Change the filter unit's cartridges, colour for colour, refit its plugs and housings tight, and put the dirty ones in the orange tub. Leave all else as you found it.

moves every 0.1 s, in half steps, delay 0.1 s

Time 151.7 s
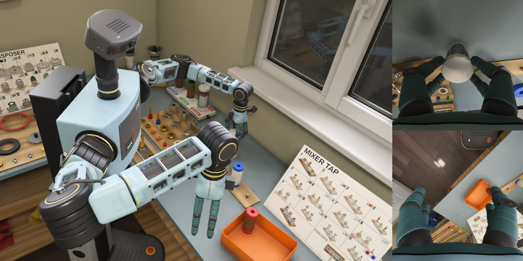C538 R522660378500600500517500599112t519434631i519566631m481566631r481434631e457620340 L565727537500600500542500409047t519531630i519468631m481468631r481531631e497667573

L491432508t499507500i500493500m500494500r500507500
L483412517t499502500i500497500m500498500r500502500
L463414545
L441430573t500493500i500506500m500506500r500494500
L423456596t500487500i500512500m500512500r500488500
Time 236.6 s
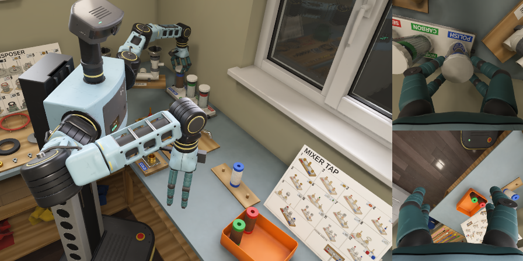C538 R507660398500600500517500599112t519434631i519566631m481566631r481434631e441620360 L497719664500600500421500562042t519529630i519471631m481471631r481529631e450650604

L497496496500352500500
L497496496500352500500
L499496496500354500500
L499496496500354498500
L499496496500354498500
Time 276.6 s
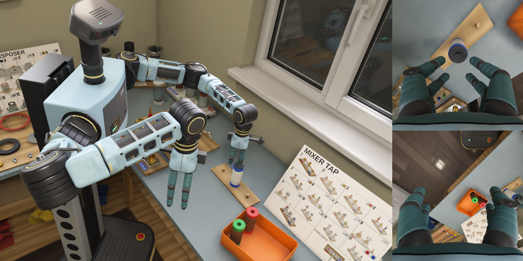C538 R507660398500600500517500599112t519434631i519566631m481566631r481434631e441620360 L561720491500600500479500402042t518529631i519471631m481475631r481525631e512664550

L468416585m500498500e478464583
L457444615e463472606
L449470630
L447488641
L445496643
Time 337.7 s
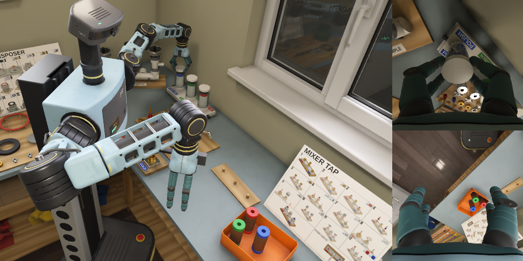C538 R507660396500600500517500599112t519434631i519566631m481566631r481434631e441620358 L497718664499600500597500477041t519528630i519471631m481470631r481529631e455649602

L498496498502572500500
L498496498500602498500
L498496498500624498500
L496496499500634500500
L496496499500638500500
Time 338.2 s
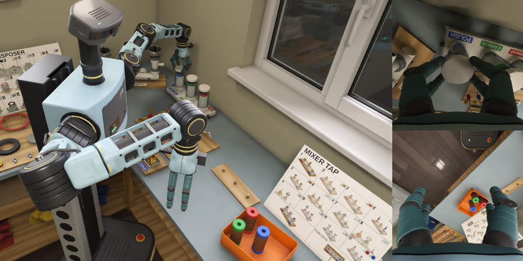C538 R507660396500600500517500599112t519434631i519566631m481566631r481434631e441620358 L497718664500600500569500428041t519528630i519471631m481470631r481529631e454649602

L496496499500638500500
L498496500500638500500
L498496500500640498500
L498496500500640498500
L498496500500640500500
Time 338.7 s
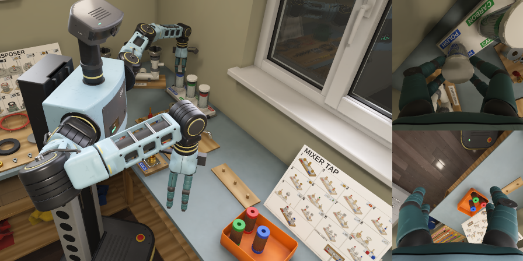C538 R507660396500600500517500599112t519434631i519566631m481566631r481434631e441620358 L497719664500600500483500402041t519528630i519471631m481470631r481529631e454649602

L498496500500640500500
L498496500500640500500
L498496500500640500500
L498496500500638500500
L498496500500638500500
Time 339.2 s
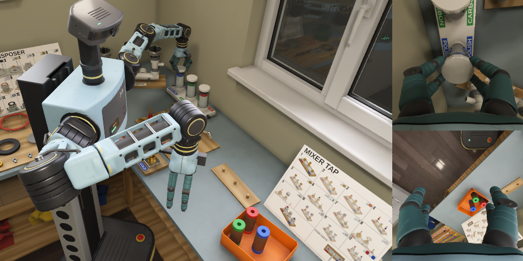C538 R507660396500600500517500599112t519434631i519566631m481566631r481434631e442620358 L497719664500600500410500457041t519528630i519471631m481471631r481529631e454649602

L498496500500636500500
L498496500500616500500
L498496500500592500500
L498496500500566500500
L498496500500550500500
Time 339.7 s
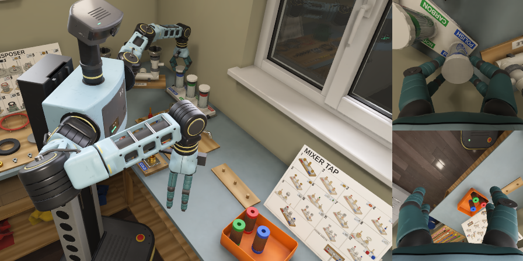C538 R507660396500600500517500599112t519434631i519566631m481566631r481434631e442620358 L497719664500600500406500535041t520528630i519471631m481471631r481529631e454649602

L498496500500542500500
L498496500500538500500
L498496500500538500500
L498496500500536500500t499480494i501533487m501534487r501466487
L498496500500536500500i501533487m501534487r501466487
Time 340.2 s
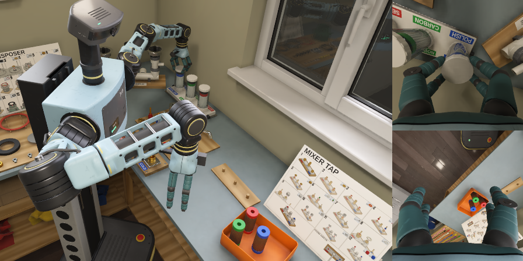C538 R507660396500600500517500599112t519434631i519566631m481566631r481434631e442620358 L497719664500600500420500560041t520528630i519471631m481470631r481529631e454649602

L500496500500536500500i501533487m501534487r501466487
L500496500500536500500i501533487m501534487r501466487
L500496500502536500500i501533487m501534487r501466487
L500496500502536500500i501533486m501534486r501466486
L498494500500536500500i501534486m501534486r501466486
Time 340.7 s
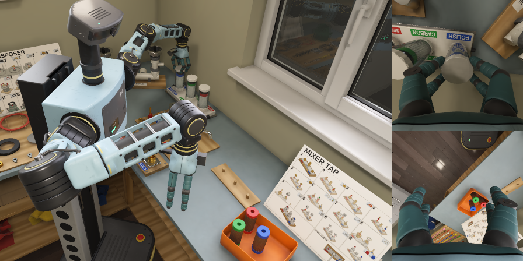C538 R507660396500600500517500599112t519434631i519566631m481566631r481434631e442620358 L497719664500600500437500578041t519528630i519471631m481470631r481529631e454650602

L498494500500538500500i502533486m502534486r502466486
L498494500500538500500i502534486m502534486r502466486
L498494500502538500500i502534486m502534486r502466486
L498494500502536500500i502534486m502534486r502466486
L498494500500530500500i502534486m502534486r502466486
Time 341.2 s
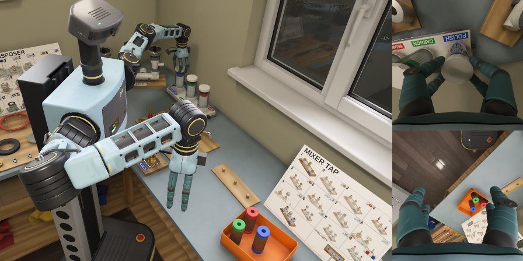C538 R507660396500600500517500599112t519434631i519566631m481566631r481434631e442620358 L497719664500600500458500591041t519528630i519471631m481470631r481529631e454649602

L498494500500524500500i502534486m502534486r502466486
L500494500500518500500i502534486m502534486r502466486
L500494500502516500500i502534486m502534486r502466486
L500494500502514500500i502534486m502534486r502466486
L498498498500498500500i502534486m502534486r502466486
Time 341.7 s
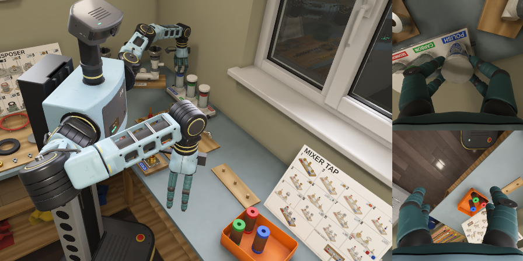C538 R507660396500600500517500599112t519434631i519566631m481566631r481434631e442620358 L497719664500600500470500596041t520528630i519471631m481471631r481529631e454650602

Li502534486m502534486r502466486
Li502534486m502534486r502466486
Li502534486m502534486r502466486
Li502534486m502534486r502466486
L498498498500506500500i502534486m502534486r502466486
L498498498500512500500i502534486m502534486r502466486
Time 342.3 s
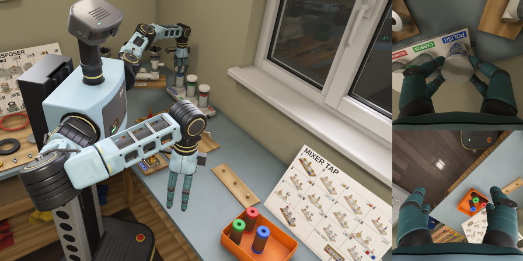C538 R507660396500600500517500599112t519434631i519566631m481566631r481434631e442620358 L497719664500600500468500595041t520528630i519471631m481470631r481529631e454650602

L498498498500514500500i502534486m502534486r502466486
Li502534486m502534486r502466486
L498498498500510500500t498481494i502534486m502534486r502466486
Li502534486m502534486r502466486
Li503534486m503534486r503466486
Li503534486m503534486r503466486
Li503534486m503534486r503466486
L498496498t499489497i502520494m502520494r502480494
Lt500499500i500502500m500502500r500498500
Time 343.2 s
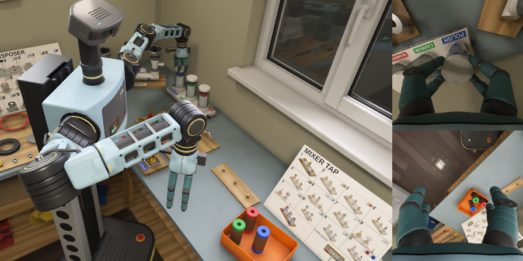C538 R507660396500600500517500599112t519434631i519566631m481566631r481434631e442620358 L497719664500600500471500596041t520528630i519471631m481471631r481529631e454650602

L498494498t500502500i500498500m500498500r500502500
L498492498t500504500i500496500m500496500r500504500
L498484498t499510500i500492500m500491500r500509500
L498470498t499513500i500489500m500489500r500511500
L497448494t499511500m500490500
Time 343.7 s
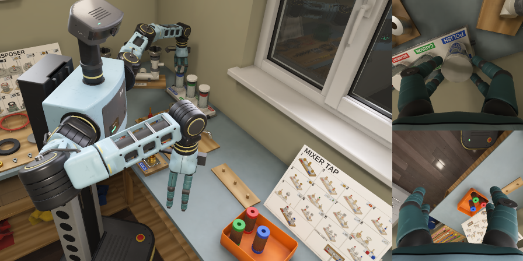C538 R507660396500600500517500599112t519434631i519566631m481566631r481434631e441620358 L497718664500600500474500597055t520535630i519464631m481464631r481535631e454649602

L496420487t499511500i500489500m500490500r500511500
L492404465
L488404431i500495500
L485418399
L481438373
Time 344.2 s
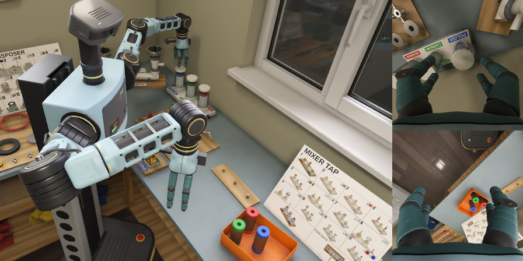C538 R507660396500600500517500599112t519434631i519566631m481566631r481434631e441620358 L496703658500600500475500597079t519548631i519453631m481453631r481547631e446644602

L478456360
L479466351
L479472351
L480474357
L481478373
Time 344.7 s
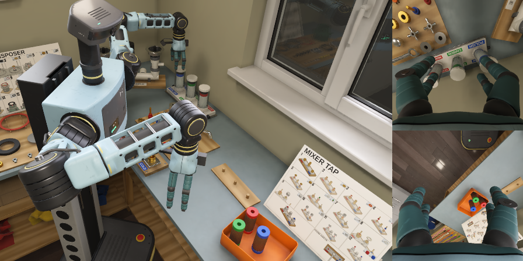C538 R507660396500600500517500599112t519434631i519566631m481566631r481434631e442620358 L493694632500600501475499597080t519548630i519452631m481453631r481548631e426636598

L483482399
L488488431
L493494461498500500500
L497498480
hold
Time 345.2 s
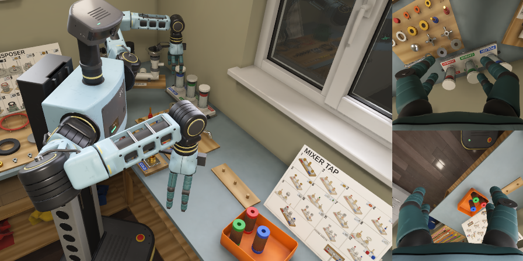C538 R507660396500600500517500599112t519434631i519566631m481566631r481434631e442620358 L491691616500600501475499597080t519548630i519452631m481452631r481548631e418633594

hold
hold
hold
hold
hold
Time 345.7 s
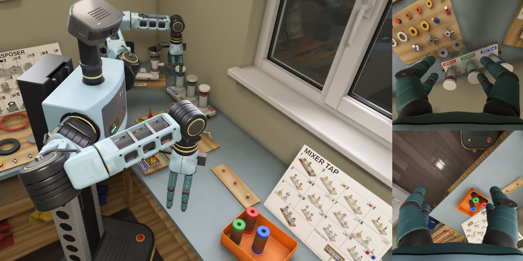C538 R507660396500600500517500599112t519434631i519566631m481566631r481434631e442620358 L491691615500600500475500597080t519548630i519452631m481452631r481548631e417633593

L498500500
hold
hold
hold
hold
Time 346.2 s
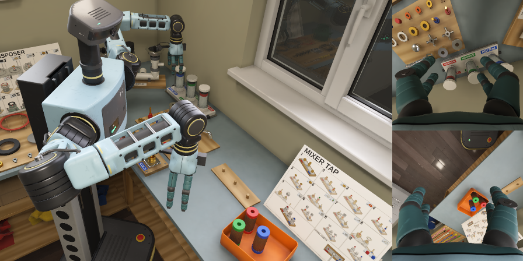C538 R507660396500600500517500599112t519434631i519566631m481566631r481434631e442620358 L491692615500600500475500597080t519548630i519452631m481452631r481548631e417633593

done
